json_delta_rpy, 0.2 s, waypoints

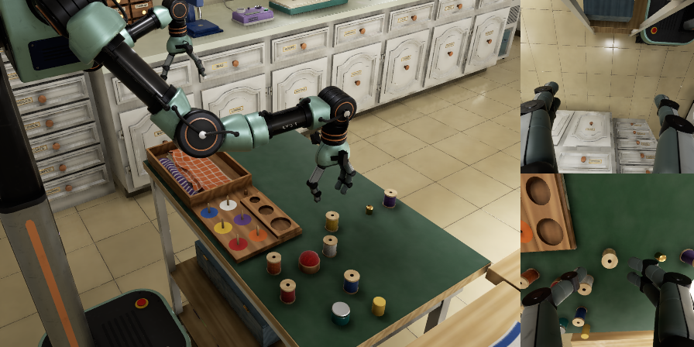R 539 -430 112, 0 0 -100, 100 0 0, 55, tips 0 -37 145, 12 36 147, -12 35 147. L 506 338 162, 0 1 -100, -100 0 0, 126, tips 0 75 145, 12 -74 147, -12 -74 146. Base. Camera -117 -1169 827, 44 71 -56, 84 -54 -2

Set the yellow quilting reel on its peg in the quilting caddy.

{"right": {"position": {"x": 0.8, "y": -3.8, "z": -8.1}, "thumb": {"thumb_x": 0.0, "thumb_y": -0.3, "thumb_z": 0.0}, "index": {"index_x": 0.0, "index_y": 0.3, "index_z": 0.0}, "middle": {"middle_x": 0.0, "middle_y": 0.2, "middle_z": 0.0}}, "left": {"position": {"x": -0.6, "y": -0.6, "z": -0.1}, "rotation": {"roll": -0.4, "pitch": 0.3, "yaw": 0.0}, "thumb": {"thumb_x": 0.0, "thumb_y": 0.1, "thumb_z": -0.1}, "index": {"index_x": 0.0, "index_y": 0.1, "index_z": 0.1}, "middle": {"middle_x": 0.0, "middle_y": 0.1, "middle_z": 0.1}}, "base": {"forward": 0.2, "left": 0.1, "turn_left": 0.0}}
